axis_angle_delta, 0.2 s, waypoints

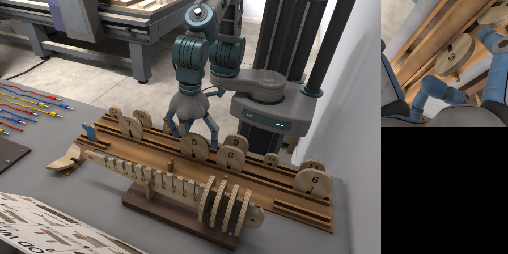R 451 -129 90, 0 0 -100, 100 10 0, 84, tips 0 -126 136, 81 0 158, 0 -23 98, -39 0 158. Base. Camera 950 130 578, -69 -35 -63, -47 88 3

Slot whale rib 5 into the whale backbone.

position: 0.0 0.0 -1.3; rotation: 0.10 -0.99 0.09 0.2; gripper: 8.4; thumb: 0.0 0.0 0.0; index: 0.0 0.0 0.0; middle: 0.0 0.0 0.1; ring: 0.0 0.0 0.0
base: 0.0 0.0 0.0
